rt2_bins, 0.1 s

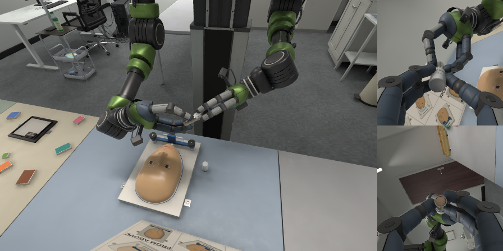R 423 8 1096, -14 99 -7, -18 -10 -98, 9, tips 0 -14 145, 12 12 146, -12 12 147. L 392 40 1096, 76 -65 -8, -44 -42 -79, 9, tips 0 13 144, 12 -14 146, -12 -11 146. Base. Camera 736 121 1425, -65 -23 -72, -28 96 -5

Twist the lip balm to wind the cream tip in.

0 128 128 128 128 128 128 255 128 128 128 128 128 128 128 128 128 128 128 128 154 106 124 255 128 128 128 128 128 128 128 128 128 128 128 128
